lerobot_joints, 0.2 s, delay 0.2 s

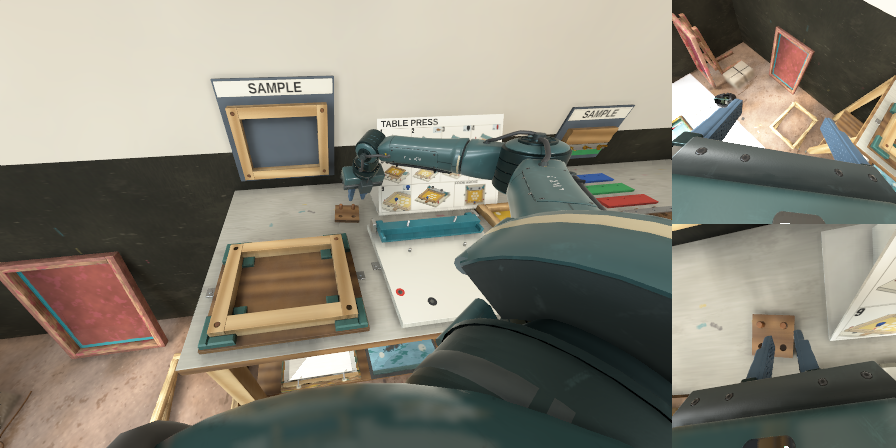R joints 81 67 -90 83 -109 64 46, 550 -476 80, 35 -16 -92, -41 -91 0, 28. L joints -43 67 86 142 -99 90 28, 330 418 320, 75 11 -66, 7 -99 -9, 110. Torso joints 418. Base. Head -37 41. Camera 96 -51 503, 60 -45 -66, -60 -80 0
{"right_j1.pos": 80.6, "right_j2.pos": 67.2, "right_j3.pos": -90.1, "right_j4.pos": 83.2, "right_j5.pos": -108.6, "right_j6.pos": 64.0, "right_j7.pos": 45.5, "right_grip.pos": 25, "left_j1.pos": -42.9, "left_j2.pos": 66.9, "left_j3.pos": 86.4, "left_j4.pos": 142.1, "left_j5.pos": -99.3, "left_j6.pos": 89.5, "left_j7.pos": 28.3, "left_grip.pos": 100, "t1.pos": 417.6, "forward.pos": 0.0, "left.pos": 0.0, "turn_left.pos": 0.0, "pan.pos": -37.2, "tilt.pos": 41.2}

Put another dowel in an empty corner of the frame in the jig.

{"right_j1.pos": 76.6, "right_j2.pos": 62.8, "right_j3.pos": -90.6, "right_j4.pos": 75.2, "right_j5.pos": -108.4, "right_j6.pos": 58.7, "right_j7.pos": 43.3, "right_grip.pos": 25, "left_j1.pos": -42.9, "left_j2.pos": 66.8, "left_j3.pos": 86.4, "left_j4.pos": 142.2, "left_j5.pos": -99.3, "left_j6.pos": 89.5, "left_j7.pos": 28.3, "left_grip.pos": 100, "t1.pos": 417.6, "forward.pos": 0.0, "left.pos": -0.2, "turn_left.pos": 0.0, "pan.pos": -37.1, "tilt.pos": 41.2}
